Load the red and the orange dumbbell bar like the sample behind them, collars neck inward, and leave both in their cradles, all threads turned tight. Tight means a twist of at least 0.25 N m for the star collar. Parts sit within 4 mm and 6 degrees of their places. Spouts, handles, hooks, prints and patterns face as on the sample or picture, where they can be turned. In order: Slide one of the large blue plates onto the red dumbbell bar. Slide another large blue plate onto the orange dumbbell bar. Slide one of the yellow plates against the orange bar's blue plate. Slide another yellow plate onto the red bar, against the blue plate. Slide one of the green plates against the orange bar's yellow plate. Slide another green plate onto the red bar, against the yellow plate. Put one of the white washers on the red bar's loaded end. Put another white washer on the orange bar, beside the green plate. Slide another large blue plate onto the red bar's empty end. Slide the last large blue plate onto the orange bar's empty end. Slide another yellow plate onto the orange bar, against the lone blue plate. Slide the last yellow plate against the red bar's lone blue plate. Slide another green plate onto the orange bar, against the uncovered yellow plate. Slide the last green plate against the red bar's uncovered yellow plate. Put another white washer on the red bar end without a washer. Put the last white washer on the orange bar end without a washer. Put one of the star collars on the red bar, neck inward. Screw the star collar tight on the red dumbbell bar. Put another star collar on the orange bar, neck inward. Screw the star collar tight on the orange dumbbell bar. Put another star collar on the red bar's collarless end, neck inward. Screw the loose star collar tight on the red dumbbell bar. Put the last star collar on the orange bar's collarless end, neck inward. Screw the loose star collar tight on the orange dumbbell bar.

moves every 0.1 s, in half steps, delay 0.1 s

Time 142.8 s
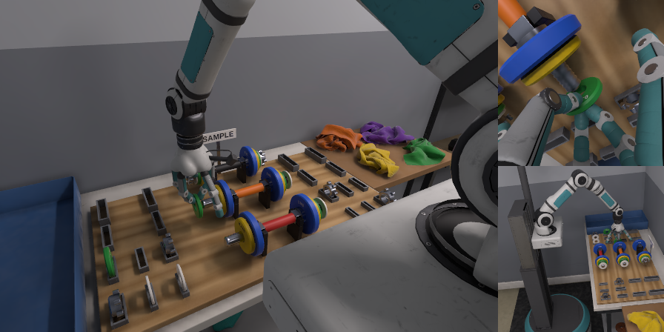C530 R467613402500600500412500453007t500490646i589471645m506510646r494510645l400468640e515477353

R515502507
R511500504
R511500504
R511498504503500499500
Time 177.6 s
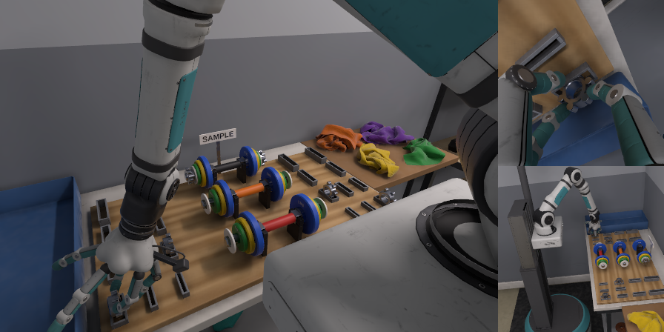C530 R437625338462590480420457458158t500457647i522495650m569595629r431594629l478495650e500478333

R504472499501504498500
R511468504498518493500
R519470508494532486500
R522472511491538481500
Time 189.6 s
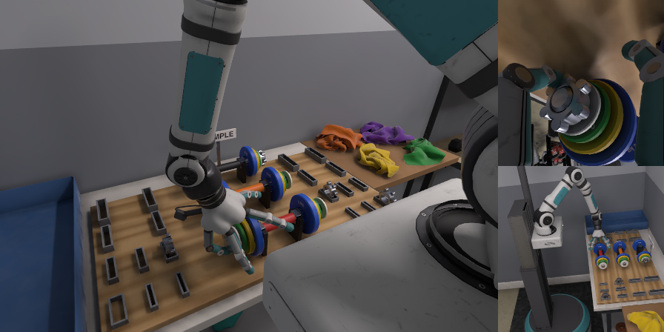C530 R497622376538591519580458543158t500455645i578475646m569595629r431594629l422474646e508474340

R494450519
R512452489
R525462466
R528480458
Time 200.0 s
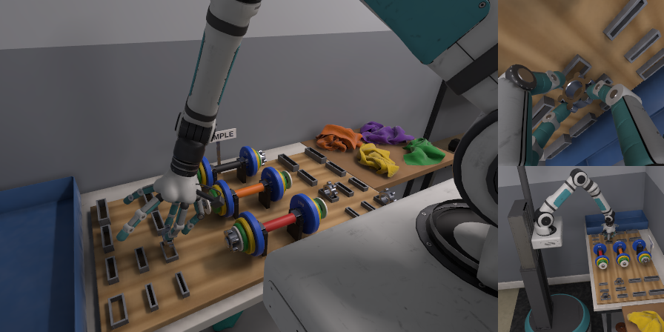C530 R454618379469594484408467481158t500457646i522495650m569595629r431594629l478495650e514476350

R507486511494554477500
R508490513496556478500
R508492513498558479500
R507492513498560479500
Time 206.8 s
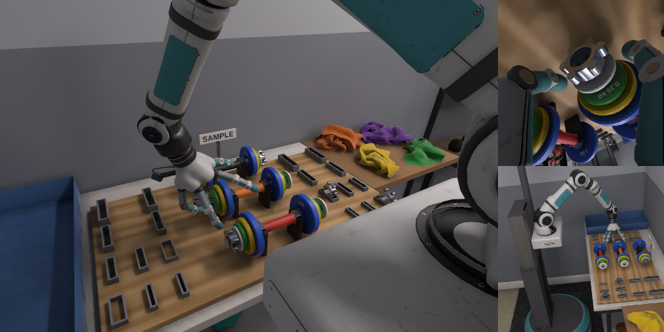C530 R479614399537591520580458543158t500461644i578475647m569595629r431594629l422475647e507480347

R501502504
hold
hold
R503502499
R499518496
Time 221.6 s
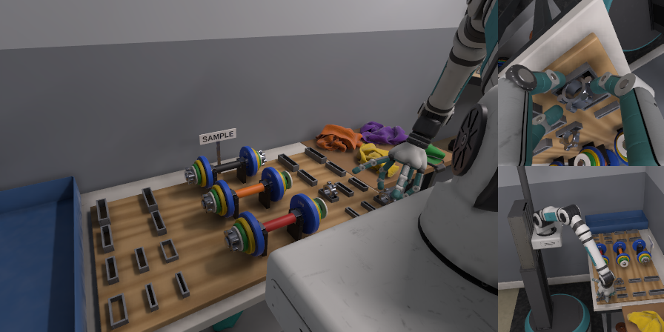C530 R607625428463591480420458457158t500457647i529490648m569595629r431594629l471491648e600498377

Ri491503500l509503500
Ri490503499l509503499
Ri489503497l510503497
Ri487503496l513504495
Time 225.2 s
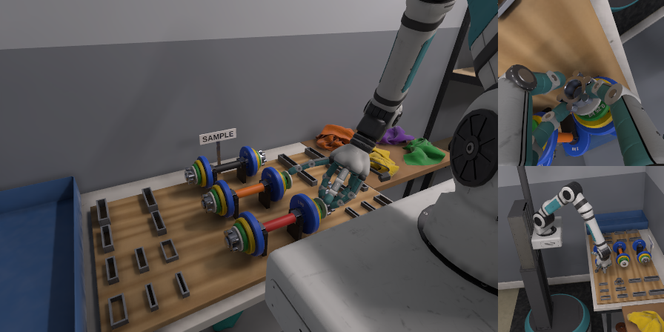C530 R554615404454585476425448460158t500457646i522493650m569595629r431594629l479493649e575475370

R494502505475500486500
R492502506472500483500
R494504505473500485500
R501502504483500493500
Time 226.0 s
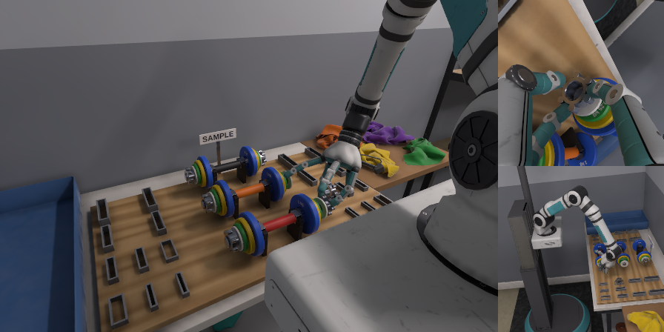C530 R553615406464582456419449472158t500457646i523494651m569595629r431594629l480496649e571482376

hold
hold
Ri510497501l492497500
Ri519494504l486496503
Rl482494505
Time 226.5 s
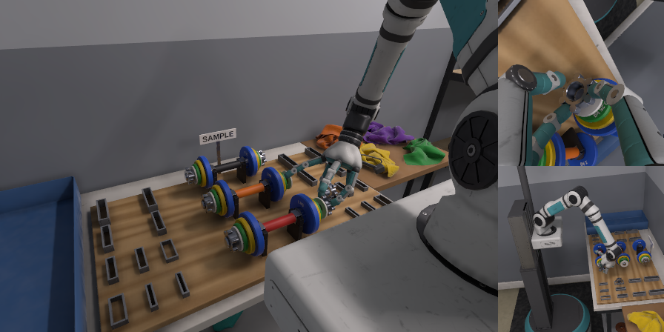C530 R554615406464582456419449472158t500457646i526495651m569595629r431594629l478496649e571482376

Ri518493503l482493504
Ri515493501l482492503
Ri511494499l486493501
Ri509495498l487494500
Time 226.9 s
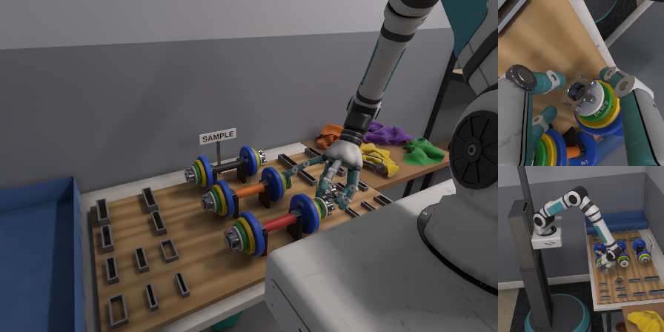C530 R554615407464582456419449472158t500458646i548486655m569595629r431594629l456488654e571482376

Ri508496498l489495498
Ri510496498l490496498
Ri512496498l489496498
Ri512496497l487496497
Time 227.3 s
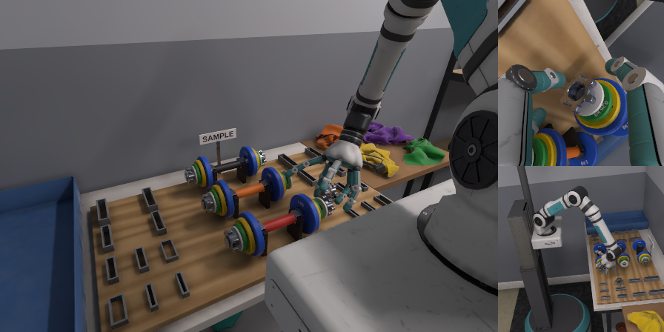C530 R554615407464582456419449472158t500457646i558481653m569595629r431594629l444482652e571482376

Rt500501500i512496497l487496497
R499502497504500499500i512496496l488496497
R489500495530500503500t500502499i511496496l488496496
R479498493555498505500
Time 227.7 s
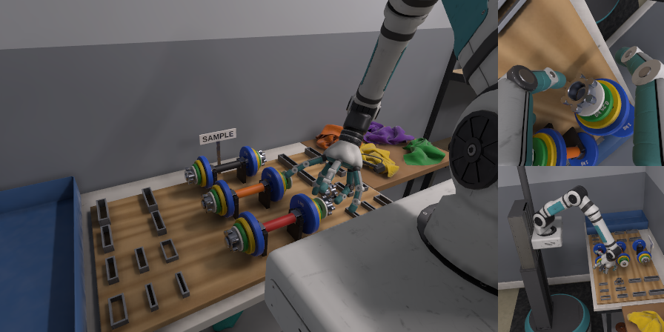C530 R554615407463584460419450470158t500458646i572477649m569595629r431594629l429477649e571482376

R474492502541498502500t500502499
R467492513515498500500
R464496516502500501500t500501499
R467498506t500501499
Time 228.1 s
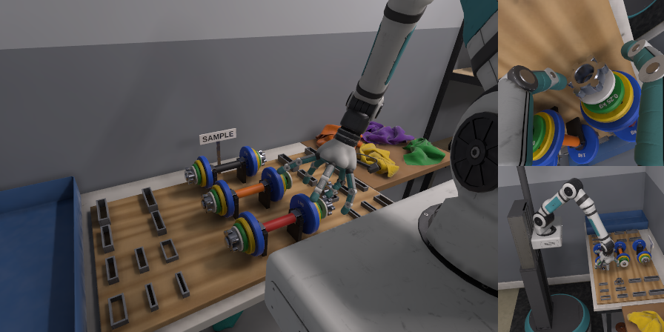C530 R547614409463591480420457458158t500460645i577475647m569595629r431594629l423475647e568472368

R473498494
R481500486
R492502485
R503504484
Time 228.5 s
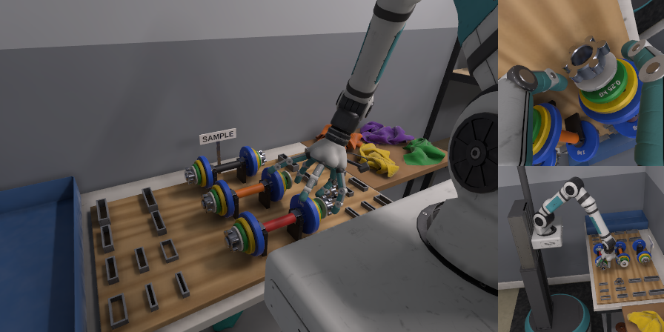C530 R542614408462590480420457458158t500461644i577475647m569595629r431594629l422475647e565472368

R505504489
hold
R501502498
hold
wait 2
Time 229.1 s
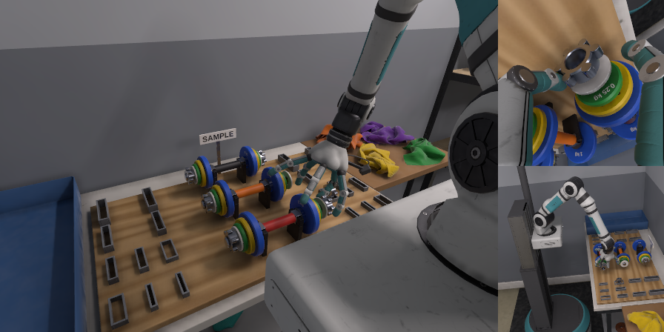C530 R542614406462590480420457458158t500461644i577475647m569595629r431594629l422475647e565471368

hold
R503502499
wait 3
R502518501
R506536500
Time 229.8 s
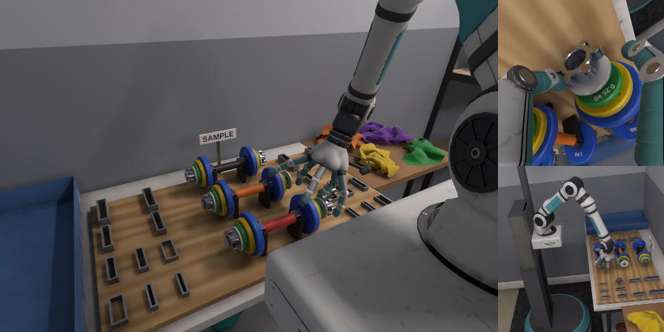C530 R543614406462590480420457458158t500461644i577475647m569595629r431594629l422475647e565471368

R514542483t500499500
R521538460
R526516443
R528492437
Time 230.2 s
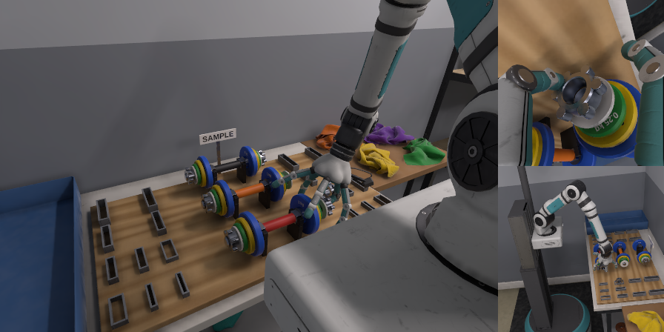C530 R546622402462590480420457457158t500459645i577475647m569595629r431594629l422475647e567475371

R521466454t500503499
R510450476
R491452508t500503499
R477464535
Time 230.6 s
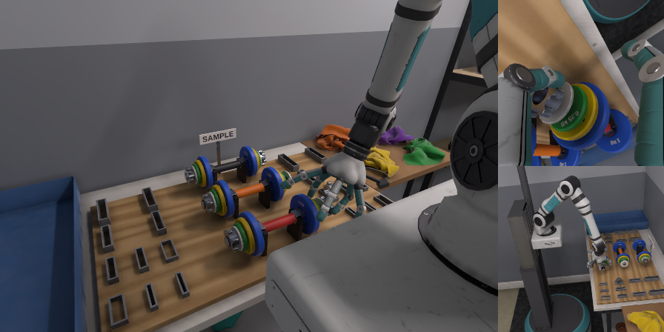C530 R549615394462590480420457458158t500457645i577475647m569595629r431594629l422475647e570469365

R469486551
R464508568t500502500
R466540550t500496502
R481558521
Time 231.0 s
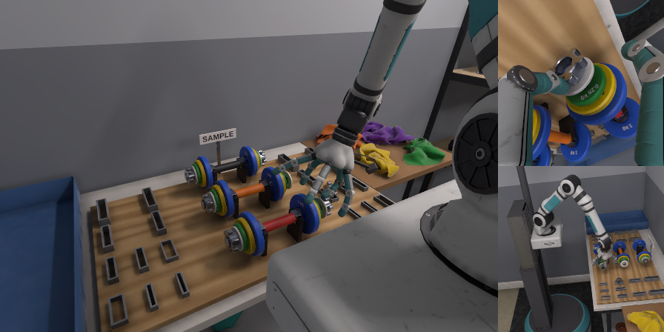C530 R544612404463591480419458459158t500464642i577475647m569595629r431594629l422475647e566468365

R502556486
R519542460
R528516444t500499501
R529492440t500501500
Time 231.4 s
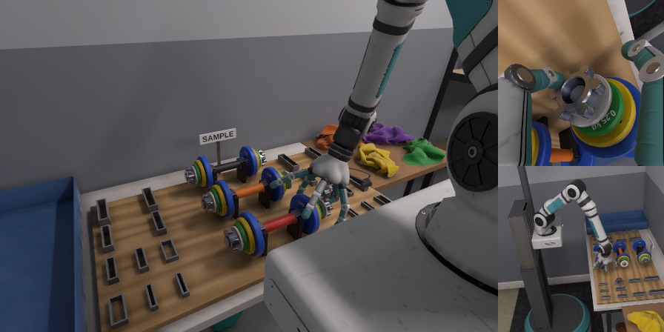C530 R544622401462590480420457458158t500457645i577475647m569595629r431594629l422475647e566475371

R520468456
R507454477
R492454506
R479462533t500502499
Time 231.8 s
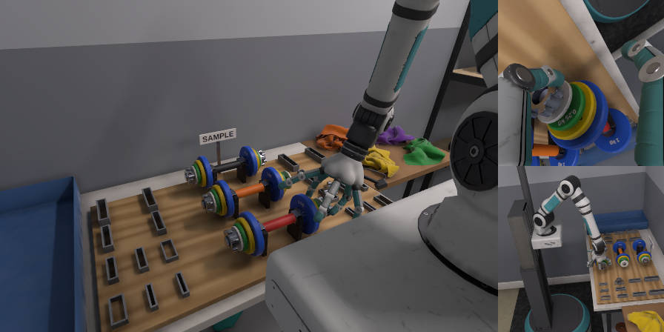C530 R548615393462590480420457458158t500456646i577475647m569595629r431594629l422475647e569468365

R469486553
R462510568
R468542551
R483558522
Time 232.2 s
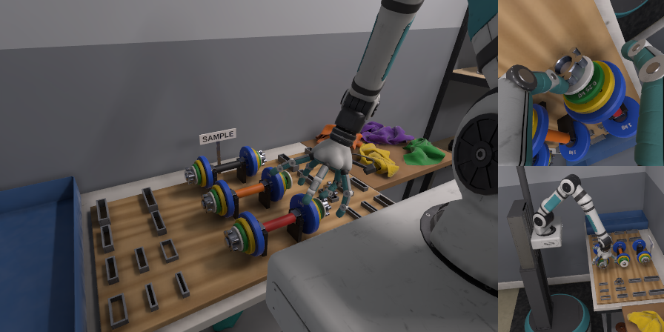C530 R542612403463591480419458459158t500463642i577475647m569595629r431594629l422475647e565468364

R504556487t500497502
R519542460t500498501
R528518444
R529494440
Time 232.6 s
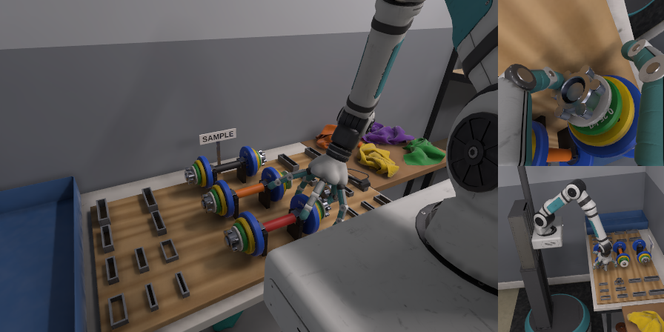C530 R543622400462590480420457458158t500457645i577475647m569595629r431594629l422475647e565475371

R520468456
R507452477
R491454508t500503499
R479464533
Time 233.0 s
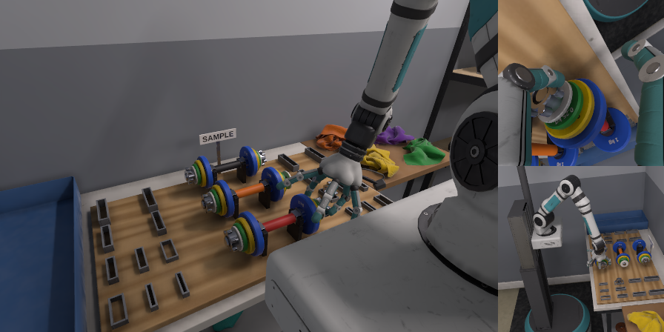C530 R546614393462590480420457458158t500456645i577475647m569595629r431594629l422475647e568468364

R469486551
R462510568
R468542549
R483558520t500496502
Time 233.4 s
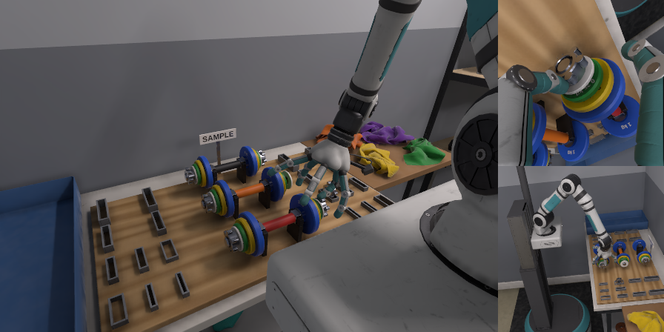C530 R541612403463591480419458459158t500464642i577475647m569595629r431594629l422475647e564468364

R502554486
R519542460
R528520444
R530494438
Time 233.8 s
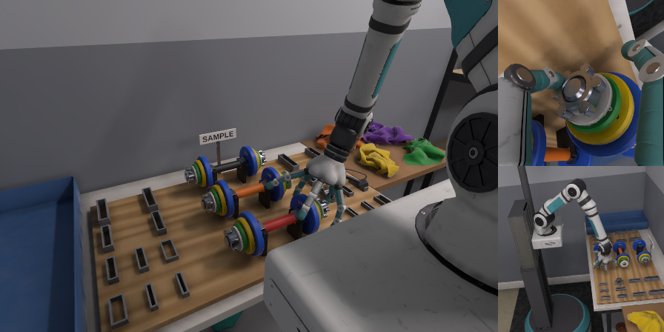C530 R541622400462590480420457457158t500457645i577475647m569595629r431594629l422475647e564474370

R521468454t500503499
R509454478
R493454508
R480462531
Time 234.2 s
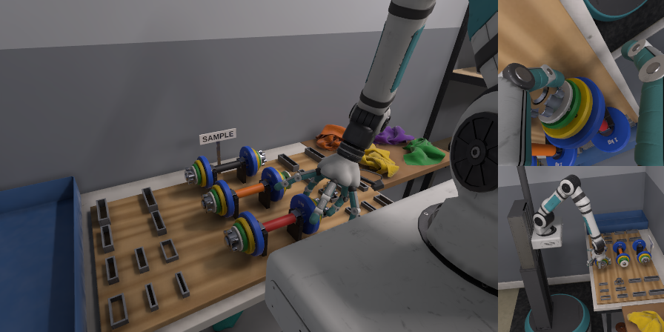C530 R545615392462590480420457458158t500456645i577475647m569595629r431594629l422475647e567468364

R477480539
R476494545t500502500
R484506524
hold
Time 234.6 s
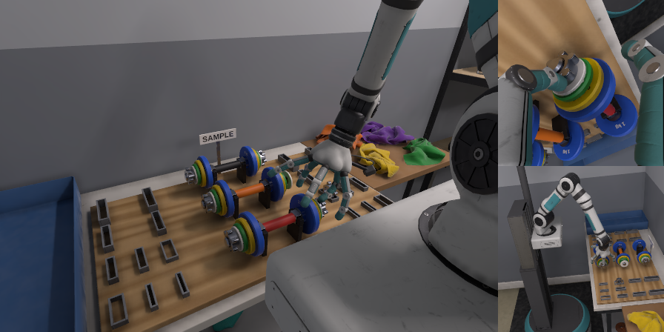C530 R541610399463591480419458459158t500461643i577475647m569595629r431594629l422475647e564466362

hold
hold
R496510507
R491516514
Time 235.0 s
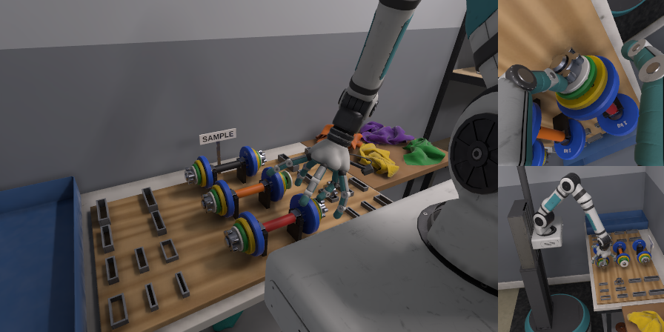C530 R541610400463591480420458458158t500462643i577475647m569595629r431594629l422475647e564466363

R490522518
R491528514
R495532509
R497532503
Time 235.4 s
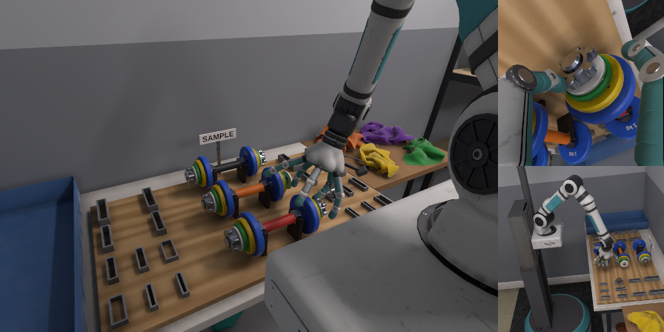C530 R539614403463591480420458458158t500462643i577475647m569595629r431594629l422475647e563470366

R501530498
R501530496
R499532496
R495530494
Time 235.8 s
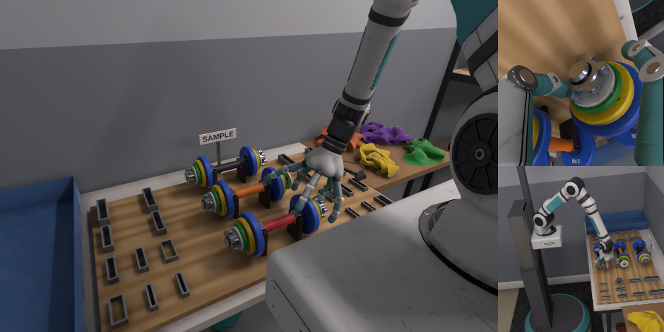C530 R540618404463591481419459458158t500469639i577475647m569595629r431594629l422475647e563472369

R494528492
hold
hold
hold
R492510491
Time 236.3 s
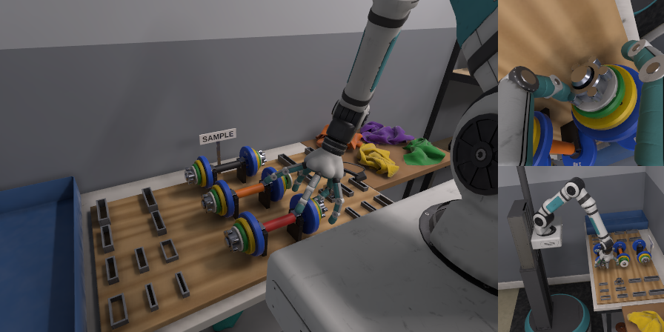C530 R540618404464592482419460457158t500471637i577475647m569595629r431594629l422475647e563473369

R492496493
R493492496
R494490500
R495492511
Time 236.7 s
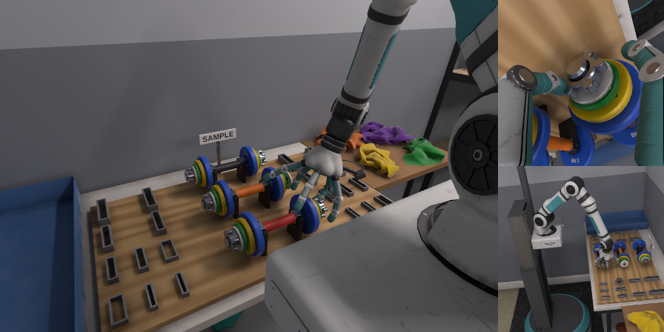C530 R539616404464591480419459458158t500464642i577475647m569595629r431594629l422475647e563472368

R497494518
R506492521
R514488521
R514484517
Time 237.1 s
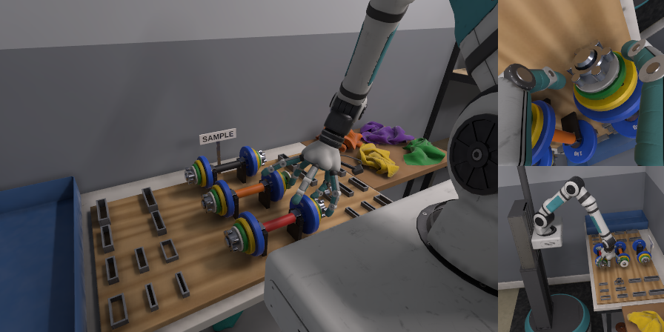C530 R538614407463590480420457458158t500458645i577475647m569595629r431594629l422475647e563472368

R513484512
R527490527
R546496548
R558500562
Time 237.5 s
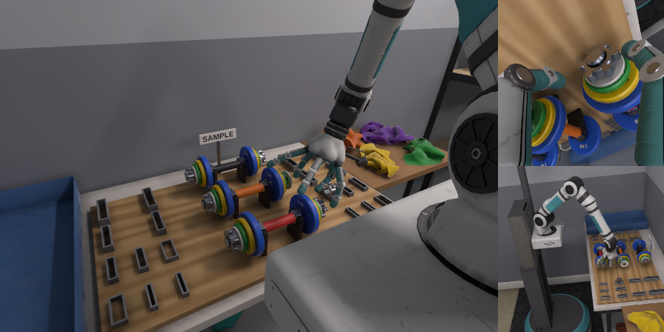C530 R542610412462590480420457458158t500458645i577475647m569595629r431594629l422475647e565471368

R563502568
R565506568
R563512566
R556524557
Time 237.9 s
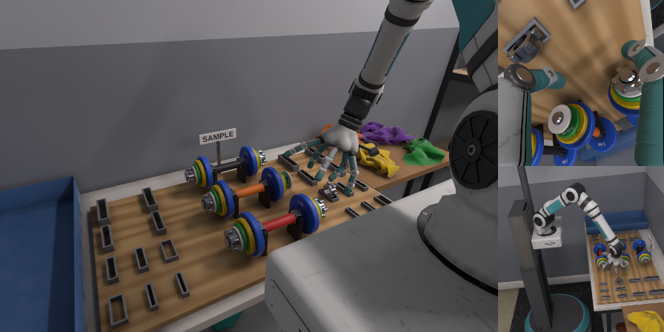C530 R556611427462590480420457458158t500458645i577475647m569595629r431594629l422475647e572479373

R544534547
R527534527
R510530509
R502518501
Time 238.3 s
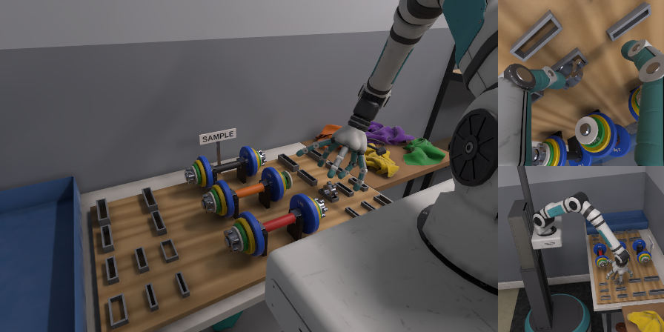C530 R566617437462590479420457458158t500458645i577475647m569595629r431594629l422475647e577489379

hold
hold
hold
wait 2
Rt500503500i485505502l515505502
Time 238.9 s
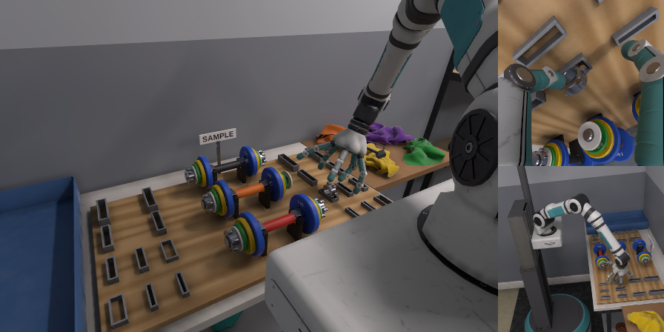C530 R566619437462590480420457458158t500458645i577475647m569595629r431594629l422475647e578491380

Ri482506503l518506503
Ri482506502l518506503
Ri482506501l518506501
Ri482506499l518506500
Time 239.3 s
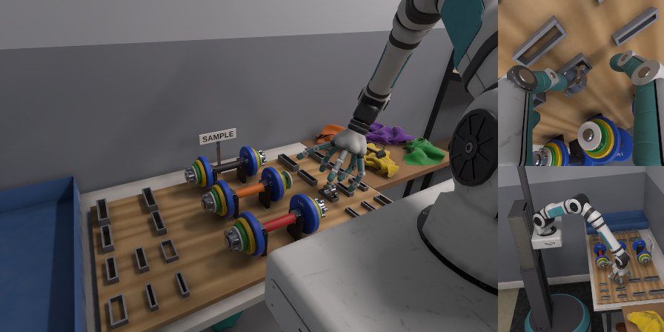C530 R566619437462590480420457458158t500461644i560480649m569595629r431594629l439481649e578491380

Ri482506499l518506499
Ri483506498l518506497
Rt500499501i486505498l514504497
hold
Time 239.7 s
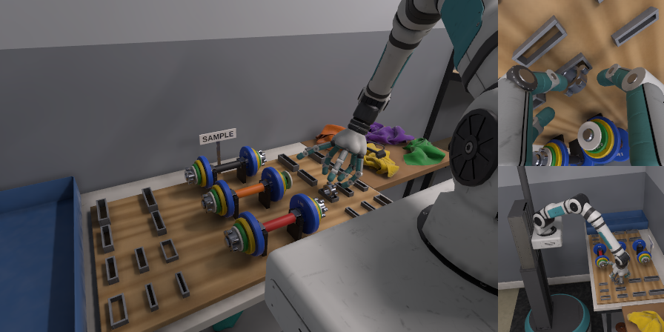C530 R566619437462590480420457458158t500461645i540487648m569595629r431594629l461488648e578491380

Rt500498501
Rt500498501
Rt500497501
R499502497
R499512497
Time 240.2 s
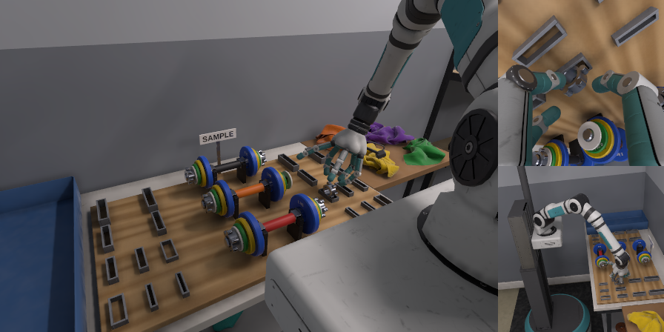C530 R566619437462590480420457458158t500458646i533490647m569595629r431594629l467489646e578491380

R499522497
R501528498
R501526498
R501518498
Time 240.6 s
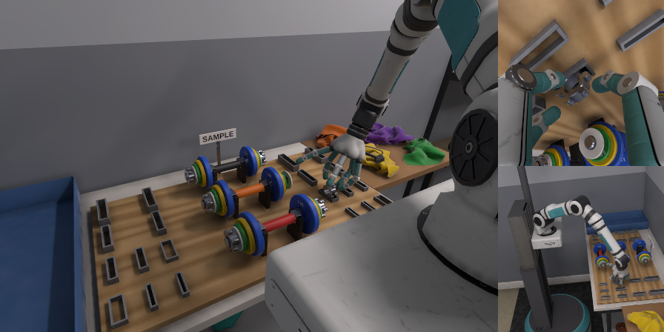C530 R566623437462590480420457458158t500457647i533490647m569595629r431594629l467489646e578493382

R499510497
hold
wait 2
Ri492502501l508503501
hold
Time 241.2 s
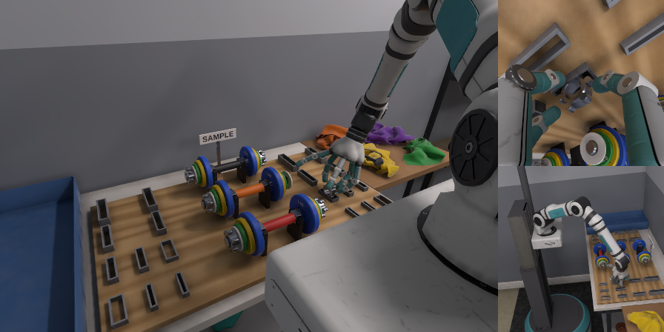C530 R566625437462590480420457458158t500457647i533490647m569595629r431594629l467489646e578495382

Ri492502501
Ri492503501l508502501
Ri491503500l508503500
Ri491503499l509503499
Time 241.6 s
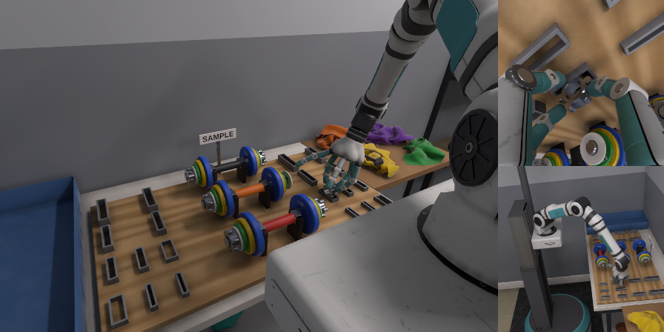C530 R566625437462590480420457458158t500457647i525492648m569595629r431594629l474492648e578495382

R501502498i488504496l511503498
Ri487503495l512503497
Ri487503495l513502496
Ri487502495
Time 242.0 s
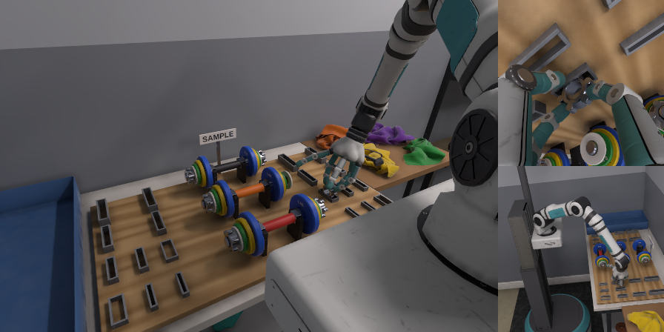C530 R566625437462590480420457458158t500457647i522495649m569595629r431594629l478495650e578495382

Ri487501495
hold
R499498497
R499488497
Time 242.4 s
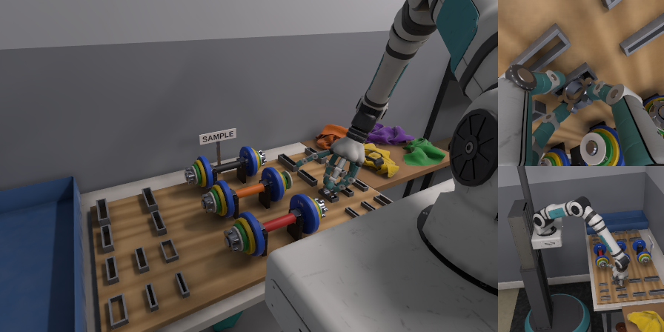C530 R566625437462590480420457458158t500457647i522495649m569595629r431594629l478495650e578495382

R498474499
R487456500499500502500
R473448500499500504500
R442458503498500508500
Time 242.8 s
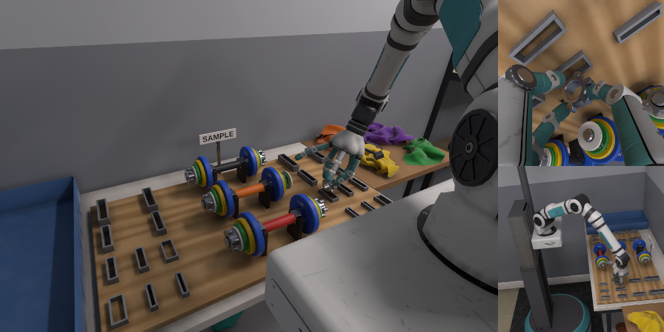C530 R564618438461590480420456458158t500457647i522495649m569595629r431594629l478494650e577491381

R416474507495500511500
R407490509493500510500
R415500509495500509500
R440508504498500506500
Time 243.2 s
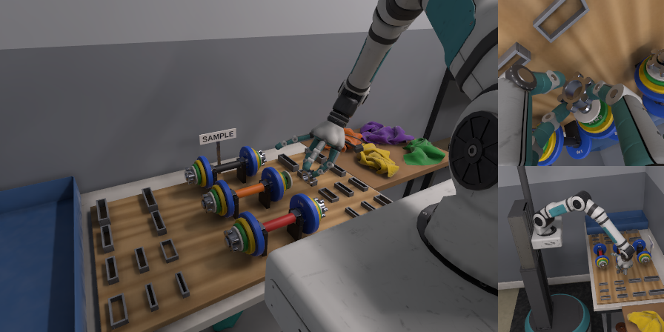C530 R546613439456586476423450460158t500457647i522495650m569595629r431594629l478494650e570490381

R466508502499500504500
R485506500
hold
hold
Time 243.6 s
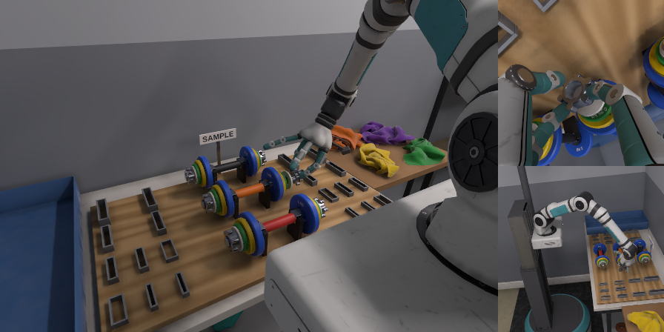C530 R539614440454585475425447461158t500457647i522495650m569595629r431594629l478494650e566492382

hold
R494500494504500501500
R486500490
R485500487
